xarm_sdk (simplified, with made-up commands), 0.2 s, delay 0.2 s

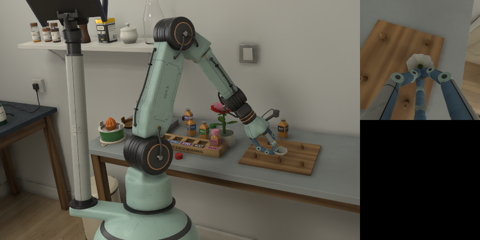R 309 -358 64, 8 -58 -81, -91 28 -29, 1, tips 0 -5 147, 7 5 147, -10 6 147. Base. Camera -973 -440 702, 88 31 -37, 30 -95 -7
arm.set_servo_cartesian([309.2, -358.0, 63.9, -160.3, -30.8, -117.5])
arm.set_gripper_position(5)
arm.move_thumb(0.0, -4.8, 146.9)
arm.move_index(7.4, 5.0, 146.6)
arm.move_middle(-9.7, 6.2, 146.7)
base.move(0.0, 0.0, 0.0)

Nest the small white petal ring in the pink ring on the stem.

arm.set_servo_cartesian([309.3, -358.0, 97.5, -160.3, -30.8, -117.6])
arm.set_gripper_position(2)
arm.move_thumb(0.0, -0.9, 144.7)
arm.move_index(2.9, 1.7, 144.2)
arm.move_middle(-4.3, 3.0, 143.9)
base.move(-0.1, -0.2, 0.0)
